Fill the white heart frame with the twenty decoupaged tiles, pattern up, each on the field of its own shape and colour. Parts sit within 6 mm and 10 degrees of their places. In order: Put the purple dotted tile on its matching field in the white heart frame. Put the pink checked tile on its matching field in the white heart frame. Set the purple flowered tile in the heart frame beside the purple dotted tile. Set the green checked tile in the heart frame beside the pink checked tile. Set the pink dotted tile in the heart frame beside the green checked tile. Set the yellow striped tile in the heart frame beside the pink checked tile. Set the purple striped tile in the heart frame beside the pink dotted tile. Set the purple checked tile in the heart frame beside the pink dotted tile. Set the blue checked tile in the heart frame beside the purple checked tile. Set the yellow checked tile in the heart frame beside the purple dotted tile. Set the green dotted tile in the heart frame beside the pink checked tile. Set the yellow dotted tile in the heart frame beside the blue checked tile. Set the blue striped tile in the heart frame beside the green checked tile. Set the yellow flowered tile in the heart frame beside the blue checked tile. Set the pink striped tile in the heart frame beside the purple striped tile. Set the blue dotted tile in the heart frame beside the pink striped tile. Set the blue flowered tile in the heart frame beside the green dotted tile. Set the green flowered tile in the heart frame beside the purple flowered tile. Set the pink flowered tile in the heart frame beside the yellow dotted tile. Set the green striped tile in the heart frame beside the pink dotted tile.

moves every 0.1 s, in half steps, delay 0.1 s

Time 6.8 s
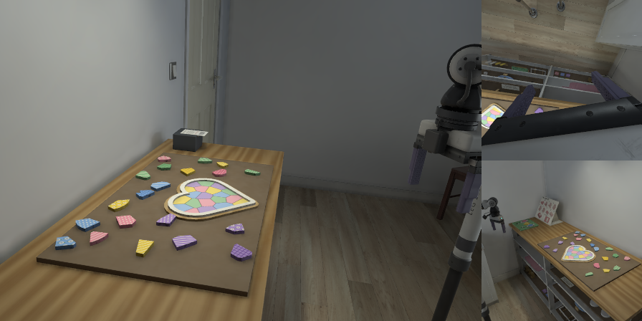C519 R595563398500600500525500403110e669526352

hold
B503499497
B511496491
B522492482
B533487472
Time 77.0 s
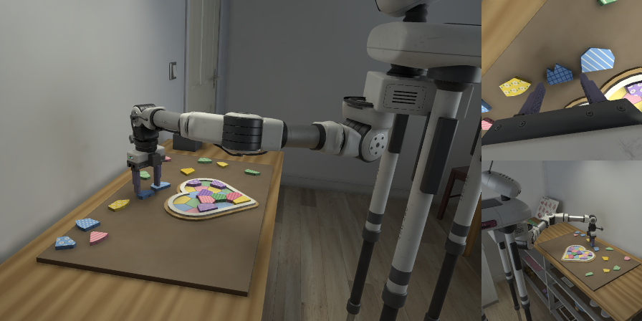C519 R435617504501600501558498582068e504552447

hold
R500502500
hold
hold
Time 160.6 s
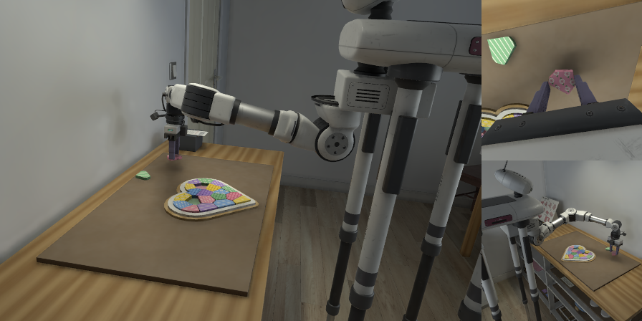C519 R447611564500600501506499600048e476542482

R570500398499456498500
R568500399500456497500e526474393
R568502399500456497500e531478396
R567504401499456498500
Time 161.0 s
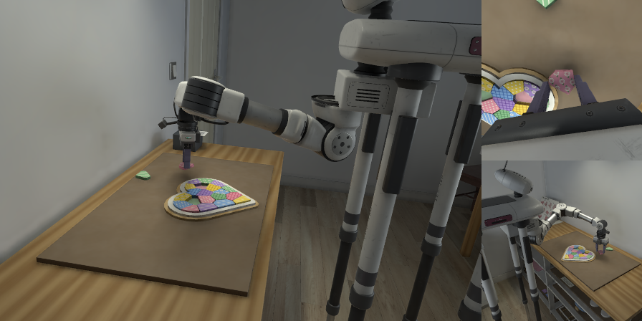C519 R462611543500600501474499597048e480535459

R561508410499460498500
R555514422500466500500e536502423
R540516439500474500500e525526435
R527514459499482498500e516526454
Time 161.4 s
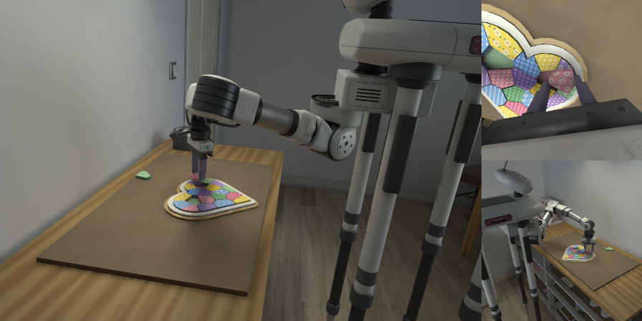C519 R475613525500600501449500586048e488532440

R515512477499490498500e510512476
R509508489500494500500e506502488
R502504496
hold
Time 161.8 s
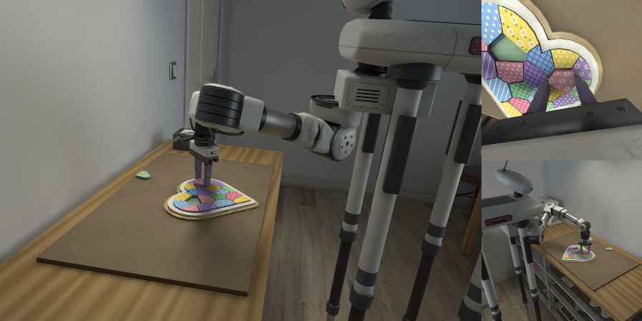C519 R478615520500600501443500582048e491535433

hold
R500500500
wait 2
R500502500
R500504500
R500508500
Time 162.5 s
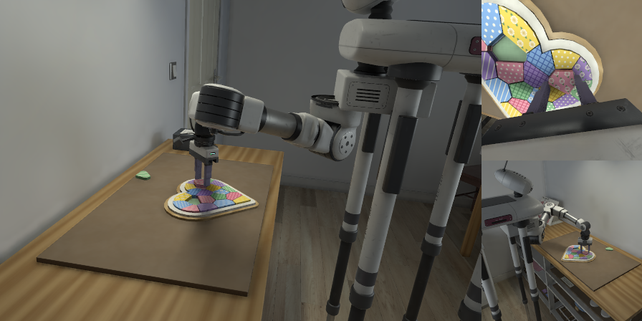C519 R477615520500600500443500582048e491535433

R500508500
R500510500
R502510499
R502508499
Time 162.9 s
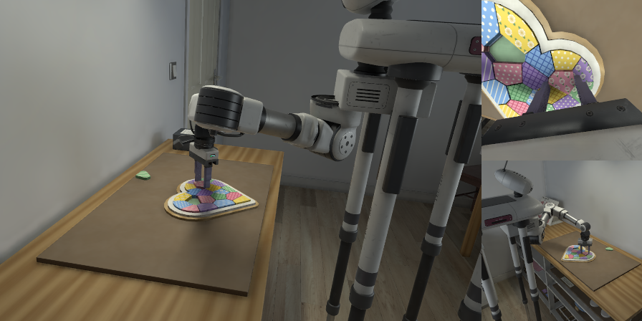C519 R477617520500600500443500582048e490536433

R500504500
hold
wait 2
R500500500500500500510
R500500500500500500507
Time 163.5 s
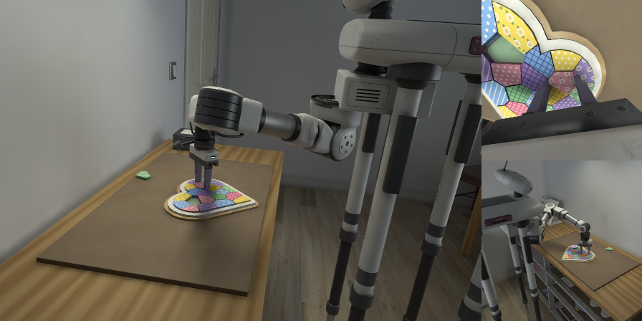C519 R478618520501600500443500582048e490537433

hold
hold
R500494500
R500484500
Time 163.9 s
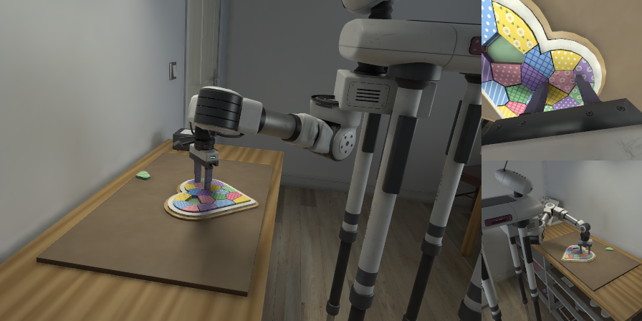C519 R478618520501600500443500582055e490537433

R492476503500506500505
R477476509500518500500
R458478517499536498500
R439482524499554498500
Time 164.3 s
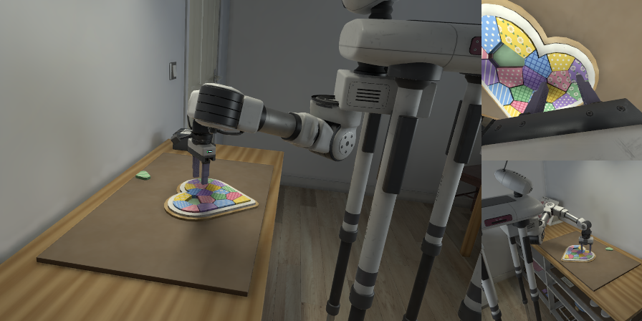C519 R474613521501600500451500587055e490535434

R421488530500566500500
R411494534500576500500
R405496536500582500500
R404500537500584500500
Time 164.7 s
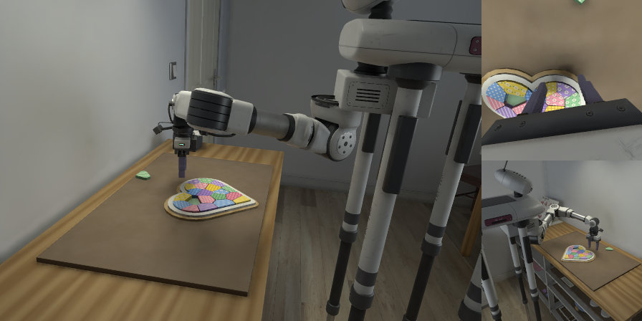C519 R457611528501600500499500600060e485539442

R402502538500584500500
R402506538500584500500
R408510536500578500500
R417518532501570502500
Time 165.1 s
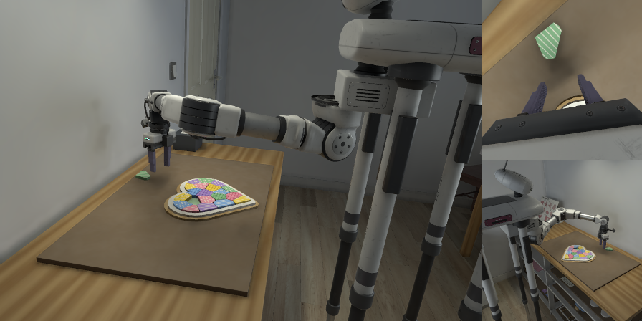C519 R437611536502600500556499583060e479545455

R433524526501558502500
R448528517500544503500
R467524512500528503500
R482518506501516502500
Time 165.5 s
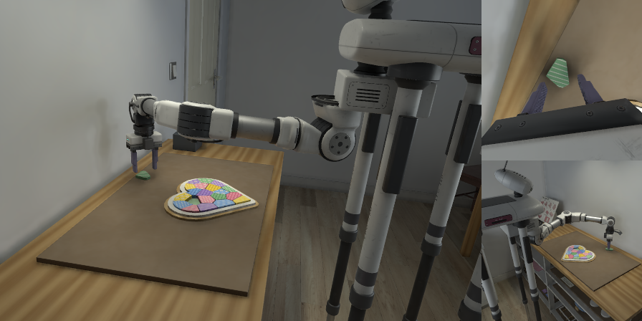C519 R423617541501600500584499554060e475552469

R492510503
R497506500
R500502500498500501500
hold
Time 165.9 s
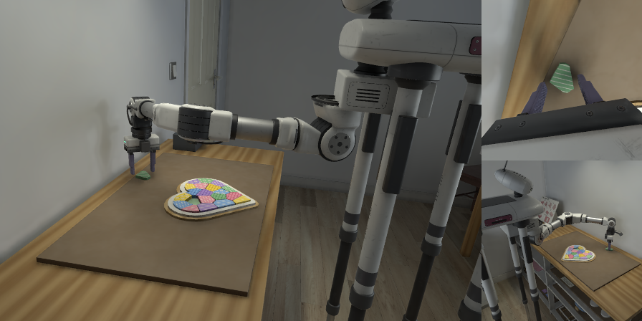C519 R422618542501600501586499552060e475553470

hold
hold
R498506501
R496510501
R498512501
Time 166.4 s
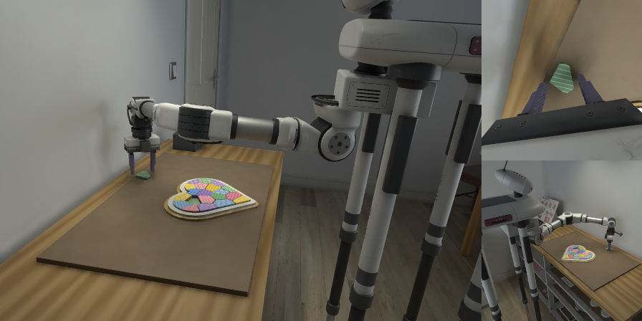C519 R422619542501600500586499552060e475553470

R500510500500500500479
R500506500
R500504500
hold
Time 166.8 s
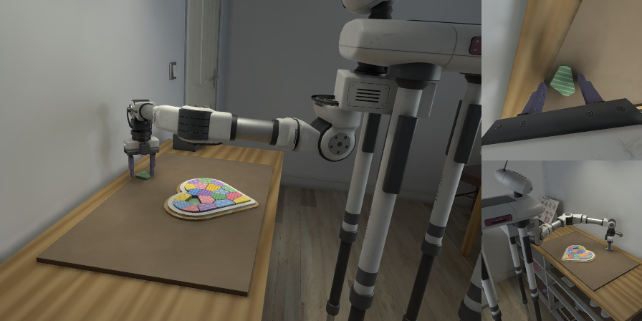C519 R421621542501600500586499552049e475554470

hold
hold
R500488500
R502474499
R512462486
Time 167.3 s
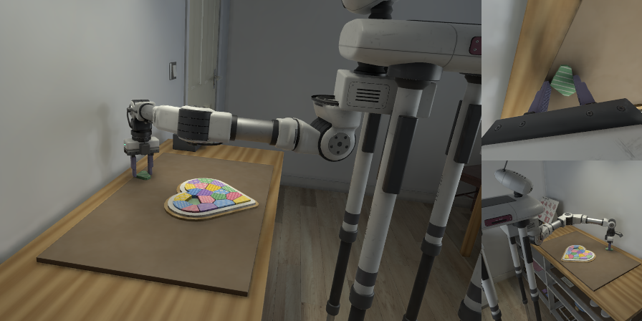C519 R422620542501600500586499552044e475554470

R529462472502502499500
R547468452502506499500
R563476437500508500500
R578486424499510498500e531490396
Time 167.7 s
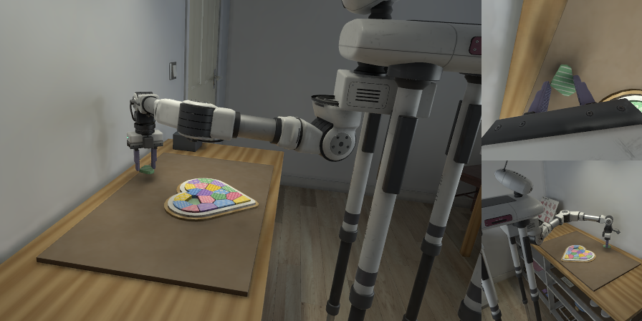C519 R427613536501600500587499550044e477549461

R587492418500510497500e539492393
R589498414500510497500
R590500413500512497500
R590504413500512497500
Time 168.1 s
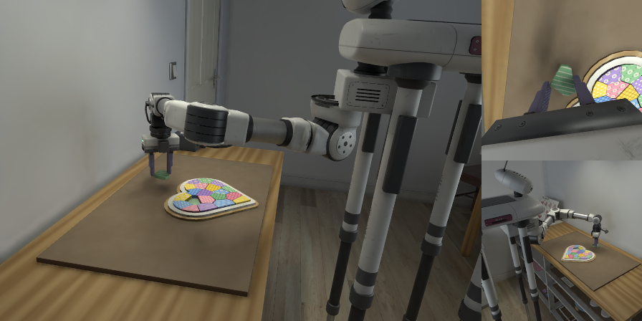C519 R445611519500600500590500543044e485546439

R589506414500510497500
R582510422500510497500
R572512432499508498500
R554514449500506500500
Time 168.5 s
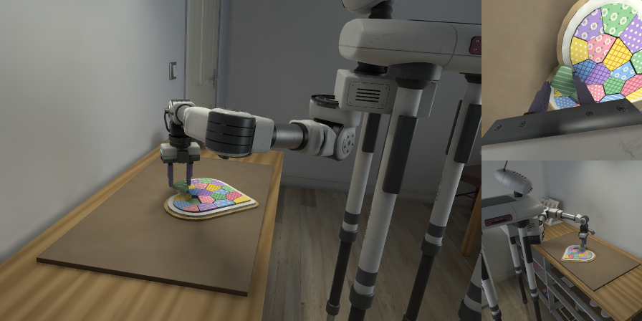C519 R463612502501600501593499536044e499545419

R536514464500504500500
R520512480
R510510490499502498500
R504506495
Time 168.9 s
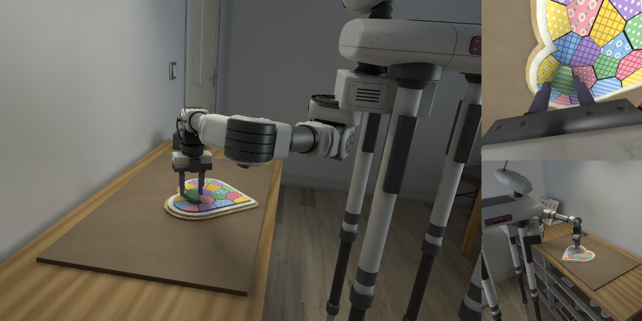C519 R472615493501600501594499533044e507545411

hold
hold
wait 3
R500502500
R502506499
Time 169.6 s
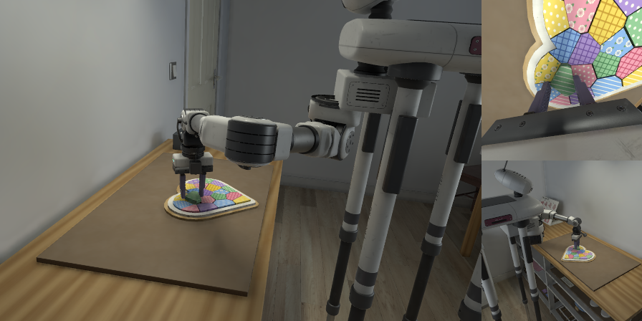C519 R472615493501600500595499532044e507546411

R502508499
R500508500
R500508500
R500508500
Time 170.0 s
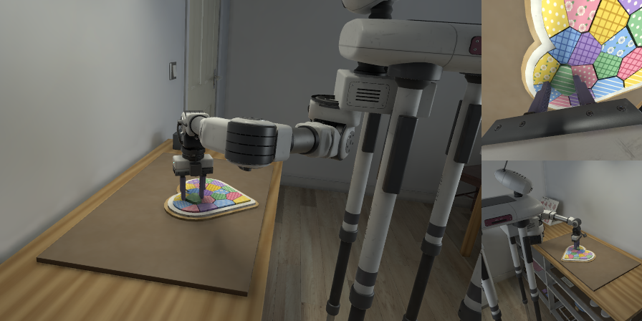C519 R472617493501600500595499532044e507546411

hold
R501502502
hold
hold
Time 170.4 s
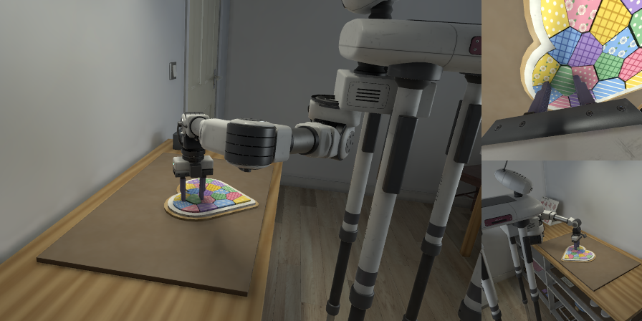C519 R473618493501600500595499532044e507547411

hold
R500500500500500500510
R500500500500500500508
hold
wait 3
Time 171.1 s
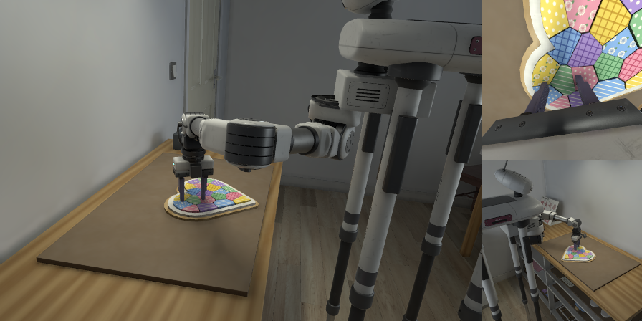C519 R473618493501600500595499532052e507547411

R500494500
R500484500
R501468492500500500540
R508448477500500500540e527482483
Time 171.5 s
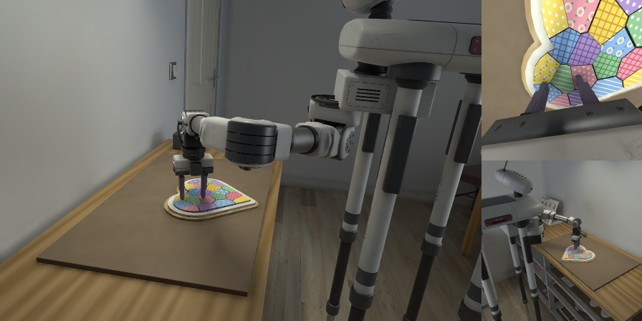C519 R473616493501600500595499532052e507546411

R519444457500500500540
R527456441500498500540
R532472425500498500540
R539482413500500500540
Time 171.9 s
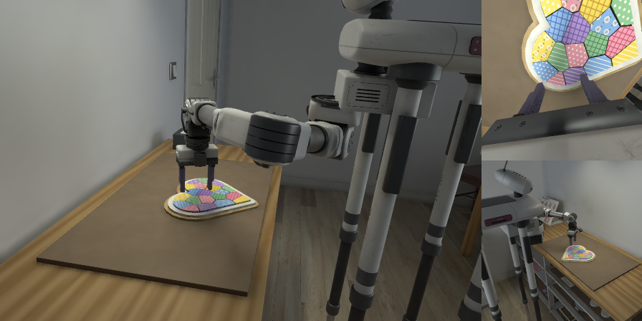C519 R477606483501600500594499533076e517542405

R541478406500500500527
R541466406
R538458412
R536458420
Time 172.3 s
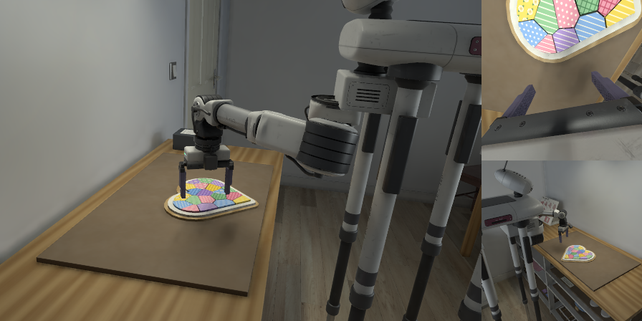C519 R485600463500600501594500533110e540541394

R529466435
R521476453
R513484471
R507492485
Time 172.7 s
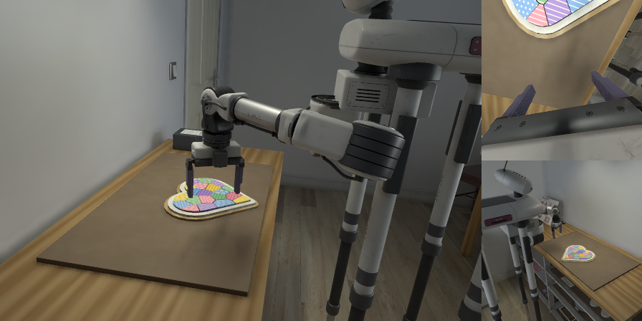C519 R491593451500600501594500533110e557541391

R503498493
hold
hold
hold
